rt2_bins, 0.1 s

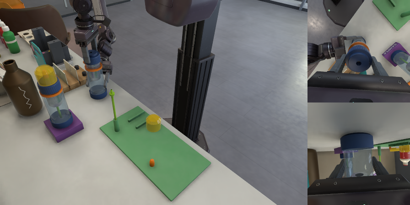R 407 -97 866, 58 74 -34, -79 61 0, 70. L 404 -101 1008, -1 0 -100, 73 69 0, 67. Base. Camera 668 718 1454, -44 -62 -65, -82 58 1

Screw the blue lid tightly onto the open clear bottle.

0 128 128 128 128 128 128 116 128 128 124 128 128 128 141 128 128 128
